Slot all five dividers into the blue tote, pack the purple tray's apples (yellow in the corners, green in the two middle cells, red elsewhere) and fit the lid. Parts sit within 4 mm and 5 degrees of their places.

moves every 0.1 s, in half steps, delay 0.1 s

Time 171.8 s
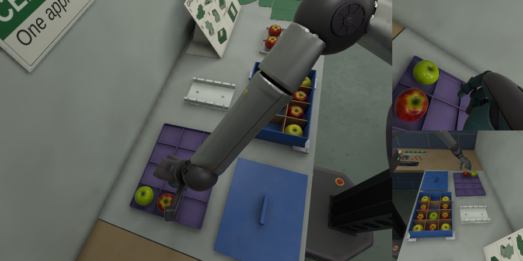C560 R453665292499600501411499545046t515505625i515589626m506543574r490540566l479539559e538558320

R457552441500484503500
R480546472
R494528492500494503500
R500510500499498501500
hold
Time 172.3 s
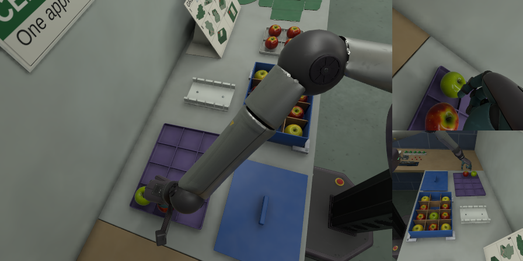C560 R447672284498600501408498538046t515505625i515589626m506543574r490540566l479539559e535567314

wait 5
R504498504
hold
hold
hold
hold
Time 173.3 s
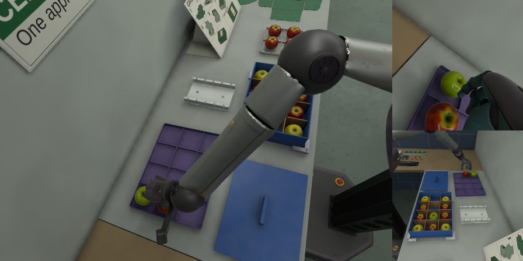C560 R448673285498600501408498538046t515505625i515589626m506543574r490540566l479539559e535567314

R501516501e497520503
R501534501t499503500i500497500
R503548503t500504500
R501544501t500503500
R503530503t500503500i500496500
Rt500499500i500501500
